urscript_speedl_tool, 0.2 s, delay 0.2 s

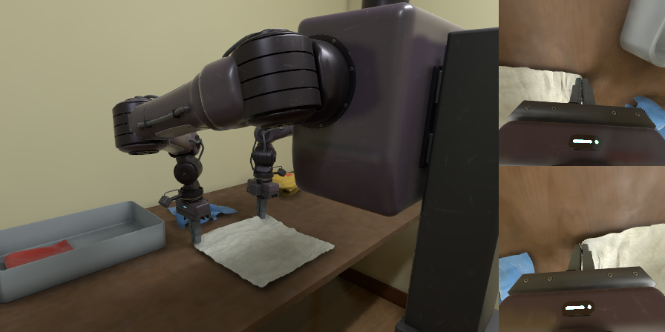R 49 443 1056, -3 100 -8, 68 -4 -73, 3. L -147 443 872, 8 100 2, -69 4 73, 2. Base. Camera 1271, 0 25 97, 100 -2 0

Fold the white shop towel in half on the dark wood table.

speedl(in_tool([-0.004, 0.075, -0.109, 0.12, -0.02, -0.01]), a=5) # right
rq_move(253) # right
speedl(in_tool([-0.007, -0.074, -0.115, -0.09, -0.06, 0.01]), a=5) # left
rq_move(252) # left
set_base([0.000, 0.000, 0.00])
